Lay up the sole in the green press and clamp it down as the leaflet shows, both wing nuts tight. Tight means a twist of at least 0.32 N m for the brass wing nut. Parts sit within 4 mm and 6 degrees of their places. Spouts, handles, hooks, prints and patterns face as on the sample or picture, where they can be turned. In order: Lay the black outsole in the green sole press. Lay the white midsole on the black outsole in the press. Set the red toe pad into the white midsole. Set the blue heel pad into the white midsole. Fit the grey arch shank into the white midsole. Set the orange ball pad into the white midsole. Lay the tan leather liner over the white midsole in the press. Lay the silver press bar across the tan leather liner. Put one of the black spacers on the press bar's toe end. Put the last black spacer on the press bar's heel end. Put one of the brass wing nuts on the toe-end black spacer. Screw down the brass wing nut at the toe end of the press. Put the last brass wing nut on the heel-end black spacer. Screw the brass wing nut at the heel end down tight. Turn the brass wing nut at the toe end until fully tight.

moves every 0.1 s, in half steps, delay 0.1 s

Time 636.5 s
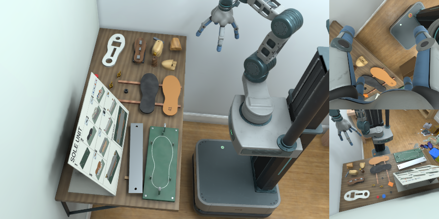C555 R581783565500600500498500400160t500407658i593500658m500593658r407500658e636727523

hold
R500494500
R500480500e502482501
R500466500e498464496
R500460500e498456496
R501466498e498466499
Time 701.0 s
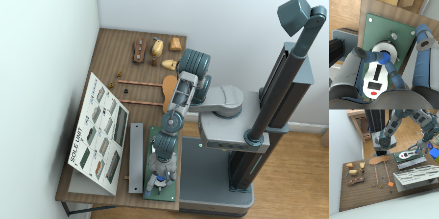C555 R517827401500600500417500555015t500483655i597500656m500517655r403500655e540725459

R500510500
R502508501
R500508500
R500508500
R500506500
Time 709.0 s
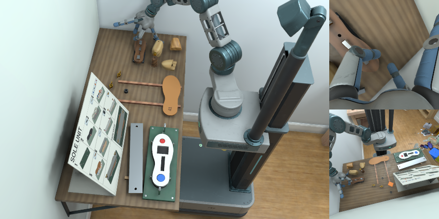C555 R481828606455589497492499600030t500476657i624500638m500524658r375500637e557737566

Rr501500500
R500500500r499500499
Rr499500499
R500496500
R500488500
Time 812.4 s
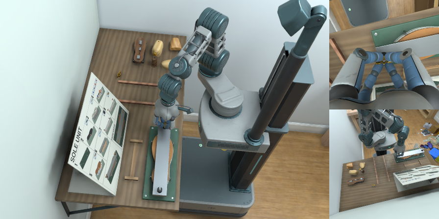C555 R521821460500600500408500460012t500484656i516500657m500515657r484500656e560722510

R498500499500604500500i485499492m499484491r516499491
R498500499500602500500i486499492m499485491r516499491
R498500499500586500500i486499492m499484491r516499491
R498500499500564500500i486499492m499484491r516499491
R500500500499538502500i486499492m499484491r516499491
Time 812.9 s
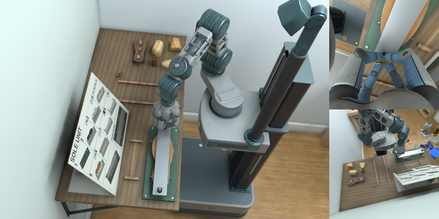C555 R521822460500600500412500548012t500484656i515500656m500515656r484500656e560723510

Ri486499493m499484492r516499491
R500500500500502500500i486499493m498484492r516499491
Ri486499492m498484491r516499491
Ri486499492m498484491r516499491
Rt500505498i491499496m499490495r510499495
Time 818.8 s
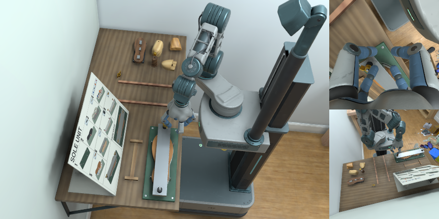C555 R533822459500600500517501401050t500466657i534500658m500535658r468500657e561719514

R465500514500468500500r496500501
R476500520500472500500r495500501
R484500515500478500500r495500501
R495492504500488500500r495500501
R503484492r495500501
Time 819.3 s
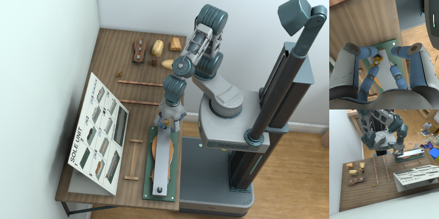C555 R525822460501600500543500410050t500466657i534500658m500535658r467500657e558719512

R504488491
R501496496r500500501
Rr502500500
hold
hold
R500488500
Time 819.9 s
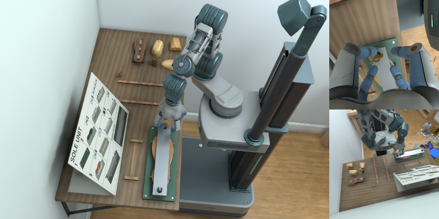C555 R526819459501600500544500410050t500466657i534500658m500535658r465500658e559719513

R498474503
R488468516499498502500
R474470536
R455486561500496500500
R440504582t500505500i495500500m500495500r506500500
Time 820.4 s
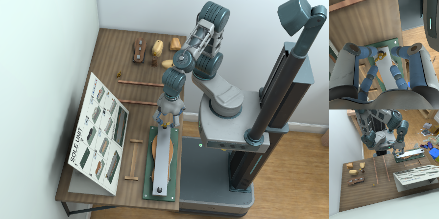C555 R523814463500600499545499411050t500466657i534500658m500535658r465500658e561718517

R430514593502496501500t500510500
R427514597502494501500t500505500i495500500m500495500
R427514600502494501500t500505500i495500500m500495500r506500500
R427516600502494501500i495500500m500495500r505500500
R425516599502494501500i497500499m500497499r504500499
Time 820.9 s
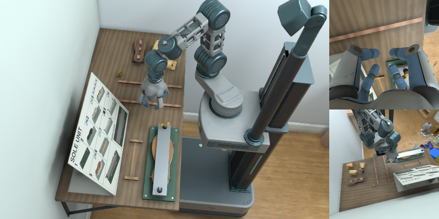C555 R505816487500600500549499413037t500473657i529500658m500529658r471500658e560719521

R425516599502496501500t500509497i487500495m500487495r513500495
R425516599500496503500t500504499i494500498m500494498r506500498
R427514600500494503500t500508496i487500494m500487494r513500494e452524522
R425514599502494501500t500496502i505500503m500505503r495500503e447530526
R425516599502496501500t500495502i506500503m500506503r493500503
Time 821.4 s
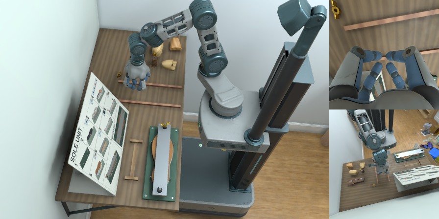C555 R484820516501600500554499416016t500482655i517500654m500517653r484500654e546724526

R429516594502496501500
R434514588500494503500
R443512575
R452510559502498501500
R466506540502498501500
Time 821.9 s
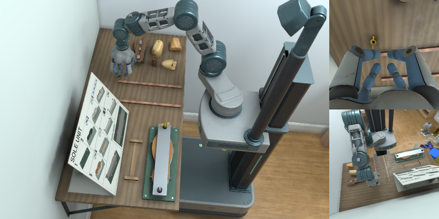C555 R468824538500600499557499418029t500476657i524500657m500524657r476500657e534731532

R478504524
R491502513
hold
hold
hold
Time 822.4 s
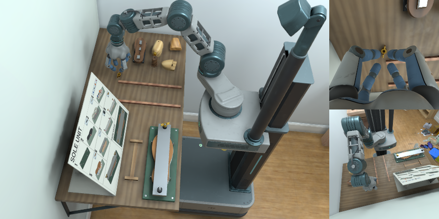C555 R463825544500600500558500418030t500476657i524500657m500524657r476500657e530734534

R498510499500498500500
R498522499500496500500
R498538499500494500500
R500548500500494500500
R500546500
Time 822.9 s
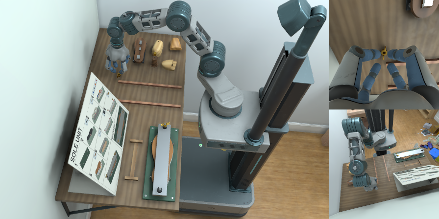C555 R463829544500600500560500420030t500476657i524500657m500524657r476500657e528735534

R500536500
R500524500
R500516500
R500508500
hold
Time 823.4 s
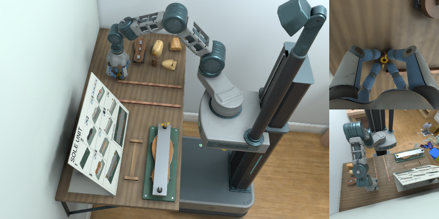C555 R463838544500600500561500421030t500476657i524500657m500524657r476500657e525738535

hold
Rt500512500i489500500m500489500r512500500
hold
Rt500511500i489500500m500489500r511500500
R500502500t500503498i494500497m500494497r506500497
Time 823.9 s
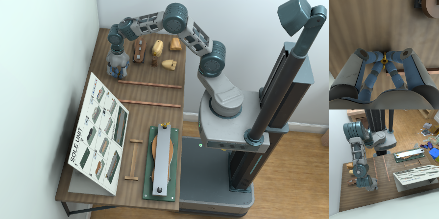C555 R463838544500600500561500421014t500484658i517500658m500518658r483500658e525738535

Rt500507494i487500492m500487492r512500492
Rt500510492i482500488m500482488r517500488
Rt500510494i483500490m500483490r516500490
Ri484500491m500484491
Rr515500492
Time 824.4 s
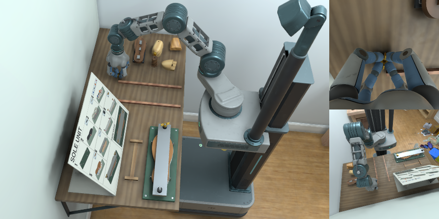C555 R463838544500600500561500421012t500485656i516500657m500516657r485500656e525738535

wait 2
R500486500
R500472500
R502452494
R506436482
R515428456
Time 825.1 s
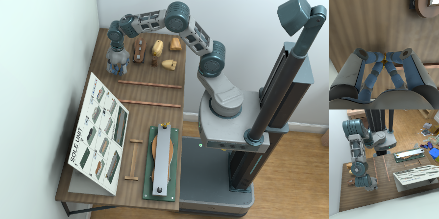C555 R464829543500600500561500421012t500485656i516500657m500516657r485500656e529734534

R523432428
R532448402
R537464388
R538472384
R539474382e532484466
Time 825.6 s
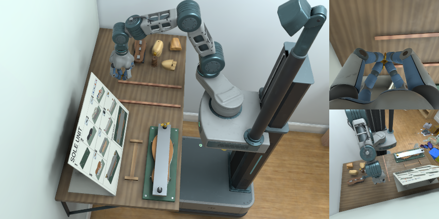C555 R471817521499600500561500421012t500485656i516500657m500516657r485500656e537727526

R539474382
R540476383498502499500
R540480381
R540484381
R540488381
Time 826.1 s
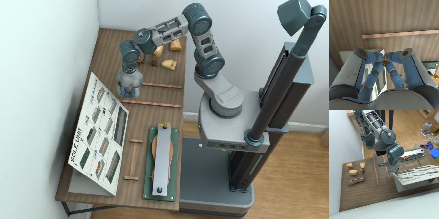C555 R481811489500600500560500420012t500485656i516500657m500516657r485500656e544723516

R540492381
R540496381
R540498381500502500500
R538502379
R538504379t500508496i484499491r515499492
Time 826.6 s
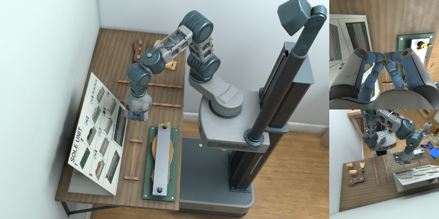C555 R493809454499600501559501420012t500485656i516500657m500516657r485500656e543722501

R540506381
R540508381498500499500e482520433
R540510381
R539510382
R540512381i483499491r514499492
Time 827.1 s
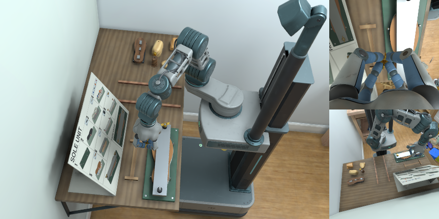C555 R502811426500600501559500420012t500485656i516500657m500516657r485500656e539726486

R539514382i483499490r514499492
R538516387499502502500i483499490r514499492
R535516394i483499490r515499492
R530514408i484499491r515499492
R523510428i484499491r515499492
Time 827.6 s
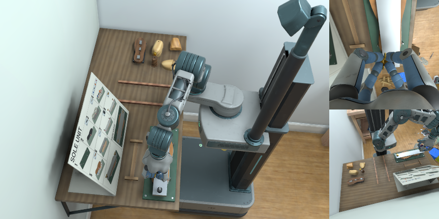C555 R512815395500600501559501419012t500485656i516500656m500516657r484500656e537732463

R516506450i484499491r515499492
R511504468498500499500i484499491m500484491r515499492
R506502485i484499491r515499492
Ri484498491r515498492
Ri484498490r515498492
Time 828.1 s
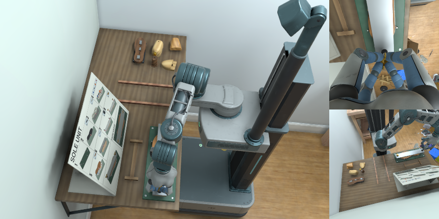C555 R515817385500600500559500419012t500485656i516500656m500516657r484500656e537735452

Ri484498490r515498492
Ri484498490r515498492
R500502500i484498491r515498492
R502506501i484498491r515498492
R503508502i484498491r515498492
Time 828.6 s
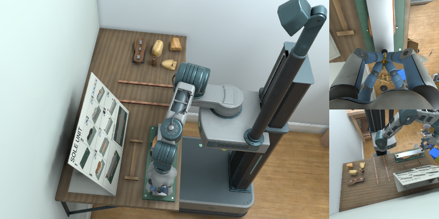C555 R515817385500600500559500419012t500485656i516500656m500516657r484500656e537735452

R502508501i484498491r515498492
R500510503i484498491m500484490r515498492
R499510502i484498491r515498492
R500510500i484498491r515498492
R500510500i484498491r515498492
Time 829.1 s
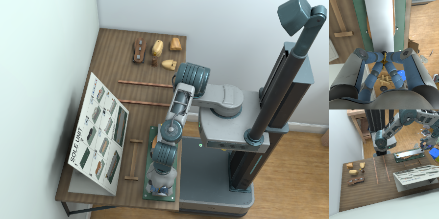C555 R516820386500600500559500419012t500485656i516500656m500516656r484500656e537736452

R500510500i484498491r515498492
R500508500i484498491m500484491r515498492
R500506500i484498491r515498492
Ri484498491r515498492
Ri484498491r515498492
Ri484498491r515498492
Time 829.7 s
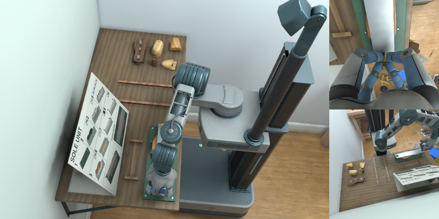C555 R516822386500600500559500419012t500485656i516500656m500516656r484500656e537736452

Ri484498491r515498492
R500504500500504500500i484498491r515498492
R500504500500522500500i484498491r515498492
R500502500500544500500i484498491r515498492
R500502500500570500500i484498491r515497492e500504500
R500504500500592500500i484497491r515497492
R500504500500602500500i484497491r515497492
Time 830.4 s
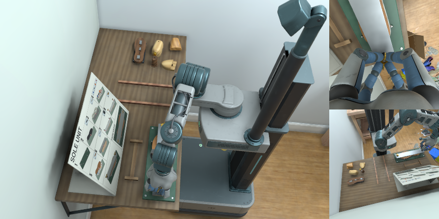C555 R516822386500600500532500405012t500484656i516500656m500516656r484500656e537737452

R500502500500604500500i484497491r515497492
R500502500500604500500i484497491r515497492
R500502500500604500500i484497491r515497492e500504500
R500502500498604499500i484497491r515497492
R500502500498604499500i484497492r515497492
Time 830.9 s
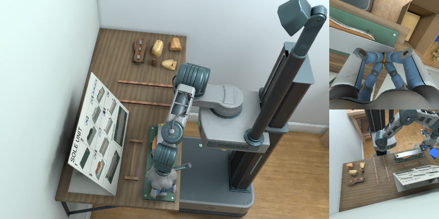C555 R516822386499600500443500418012t500484656i516500656m500516656r484500656e537736452

R500502500498604499500i484497492r515497492
R500502500500600500500i484497491r515497492
R500502500500582500500i484497491r515497492
R500502500500560500500i484497491r515497492
R500502500500534500500i484497491r515497492
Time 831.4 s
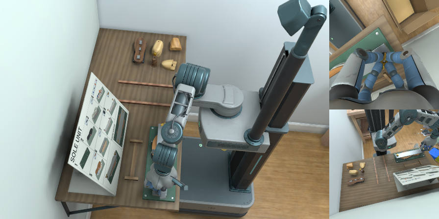C555 R516822386499600500400499493012t500484656i516500656m500516656r484500656e537736452

Ri484497491r515497492
Ri484497491r515497492
Ri484497491r515497492
Ri484497491r515497492
Rt500504498i492498496m500492496r508498496
Rt500499500i501500500m500499500r501500500
Rt500498500i502500500m500502500r498500500
Rt500496500i504500500m500504500r496500500
Rt500489500i511500500m500511500r488500500
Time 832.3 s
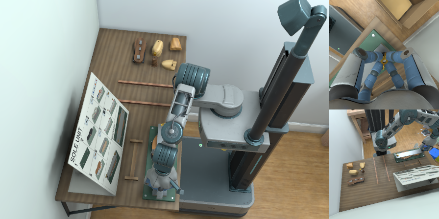C555 R516822386499600500400499508016t500483656i518500656m500518656r483500657e537736451

Rt500483501i519500501m500518501r481500500
Rt500486501i514500501m500514501r485500501
Rr492500501
hold
hold
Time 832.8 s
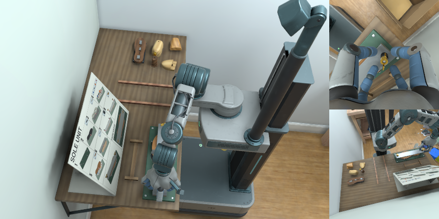C555 R516822386499600500400499507050t500465657i534500657m500534657r466500658e537736451

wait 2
R516494509500490500500
R529490518498478499500
R532492531500470500500
R528498533501468498500
R537502527501466498500
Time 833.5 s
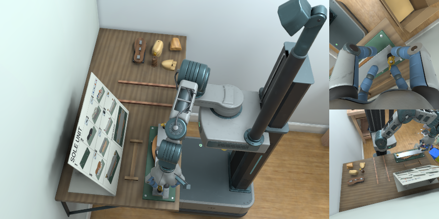C555 R520821389499600499400499494051t500465657i534500657m500535658r466500658e539733455

R547500514500464500500
R543498489500464500500m500496499
R528500466501464498500
R496502455501464498500m500495499e493522465
R468502459500464500500
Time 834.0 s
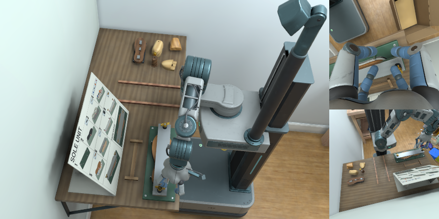C555 R529821390500600500407500463050t500465657i534500657m500535657r466500658e543732457

R446502486500466500500
R440502511500466500500m500503501
R449500540500466500500m500504501
R468500558500466500500m500505502
R497500562500466500500m500504501
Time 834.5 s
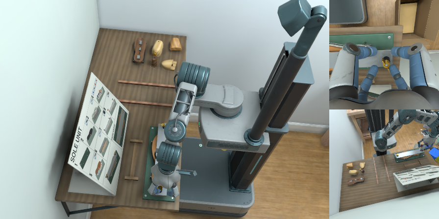C555 R518821388500600500424500435047t500465657i534500657m500532657r465500658e538735454

R524500552500464500500m500502500
R541500525500464500500m500499500
R546500499500466500500m500496499
R532500469500464500500m500495499
R512500449500464500500m500496499
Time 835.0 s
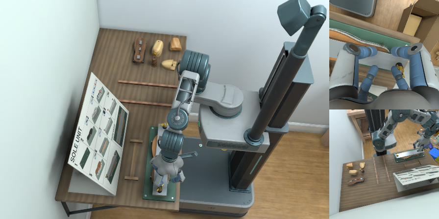C555 R523821398500600500449500414053t500465657i534500657m500537658r466500658e541731463

R479502450500464500500
R453502463500464500500m500502501
R438500490500464500500m500504501
R438500514500466500500m500505501
R453502540500466500500
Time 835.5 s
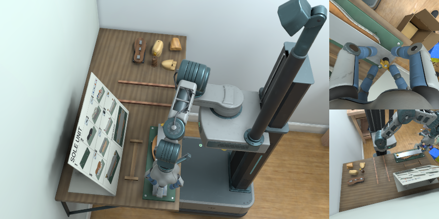C555 R515821389500600500483500401049t500465657i534500657m500533657r466500658e536735455

R476500554500466500500m500502500
R508500550499466502500
R531500535502464501500m500497499
R542500506502464501500m500495499
R544500477500464500500m500496499e514506488
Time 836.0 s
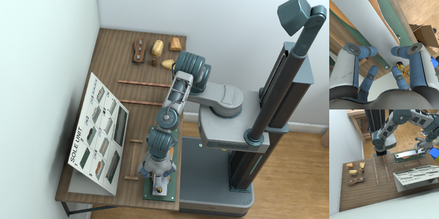C555 R513821400500600499512499401054t500465657i535500657m500538658r466500658e537732463

R524502453500464500500m500498500e503520465
R498502442502464501500m500501501
R467502446500464500500m500503502
R447502464500464500500m500505502
R438500494500466500500
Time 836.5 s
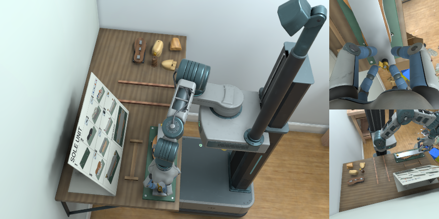C555 R516822389500600500544500410047t500465657i535500657m500531657r466500658e537736455

R443500518500466500500m500503501
R465500539500466500500
R492500549499466502500m500498499
R522500538499466502500m500495498
R546500521503464500500m500494498
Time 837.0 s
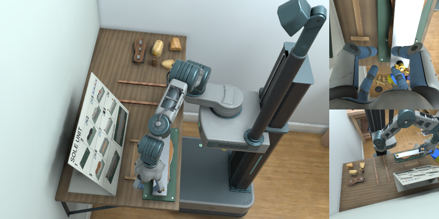C555 R504822394500600499570500428055t500465657i535500657m500539659r466500658e533736458

R547500487500462500500
R538502458500462500500
R518502451500464500500m500503501
R499502457500466500500m500505501
R488502469500470500500m500506502
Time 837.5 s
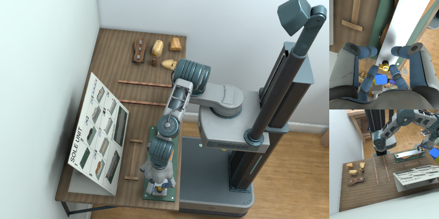C555 R513822390500600500589500455046t500465657i535500657m500530656r466500658e536736456

R491500479500476500500
R513502489500486500500m500503501
R531504498
R526504502m500499500
hold
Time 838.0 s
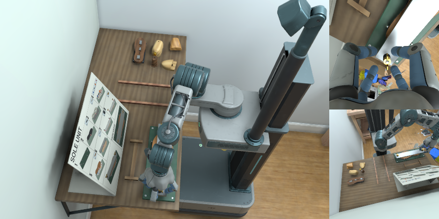C555 R515822385500600500596500472052t500465657i535500657m500536658r466500658e536737451

hold
hold
hold
Rt500511500i488500500m500487500r513500500
hold
Rt500512500i488500500m500486499r513500499
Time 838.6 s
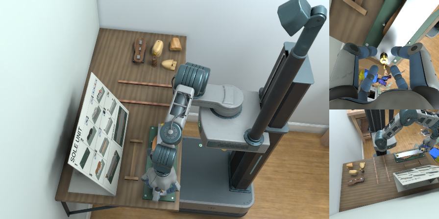C555 R516823385500600500596500472041t500470658i530500658m500530658r471500658e536737451

Rt500512500i488500500m500486499r513500499
Rt500512500i488500500m500488500r511500500
Rt500503499i495500498m500495498r505500498
R502500501t500508495i487500493m500486493r514500493
Rt500514490i477500485m500476484r523500485
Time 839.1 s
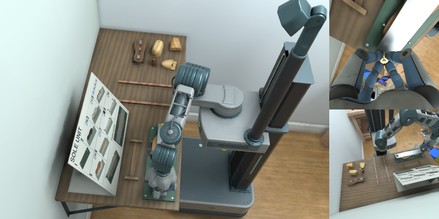C555 R516822385500600500596500472015t500483658i518500658m500516659r484500658e536737452

Rt500513493i481500489m500480488r520500488
hold
Rt500513493i481500489r520500488
Rt500515492i478500487m500478486r523500486
Rt500517491i475500485m500475484r525500484
R499496502500502500500t500517490i474500484m500474483r527500483
R499496502500518500500
R499498502500540500500
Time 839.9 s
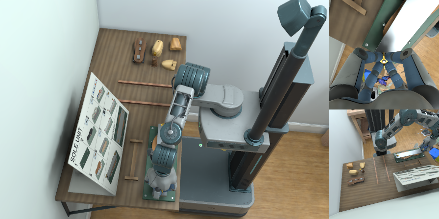C555 R516823385500600500596500471012t500483656i516500656m500514656r485500656e536737451

R500496503500566500500e500502503
R502496501500584500500t500515492i478499486m500477485r524499485
R502496501500592500500t500516491i476499485m500475484r526499483
R502498501500592500500t500517491i475499484m500474483r527499482
R502496501500582500500i475499484r527499482
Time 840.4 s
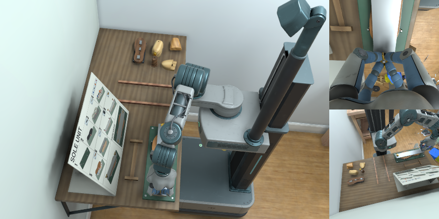C555 R516823385500600500562500422012t500484656i515500656m500514656r485500657e537737452

R502496501500570500500i475499484r527499482
R502496501500564500500
R502496501500562500500e500502500
R502496501500562500500
R502496501500562500500
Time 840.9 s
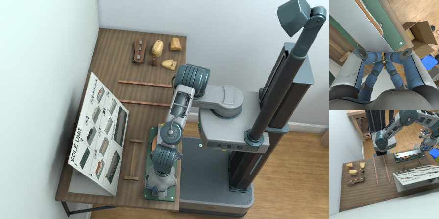C555 R516823385500600500501500400011t500484656i515500656m500514656r485500657e537737452

R502496501500562500500
R502496501500560500500
R502496501500560500500
R502496501500562500500t500516491i475499485m499474483r528499482
R502496501498562499500i475499485m499474483r528499482
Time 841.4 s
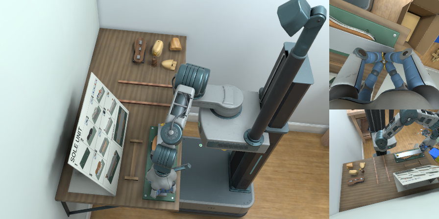C555 R516823385499600500447500415011t500484656i515500656m500514656r485500657e537736451

R503496500498562499500i475499485m499474483r528499482
R503496500500562500500i476499485m499474483r528499482e500506500
R503496500500562500500i476499484m499474482r528499481
R503496500500562500500i476499484m499474482r528499481
R503496500500562500500i476499484m499474482r528499481
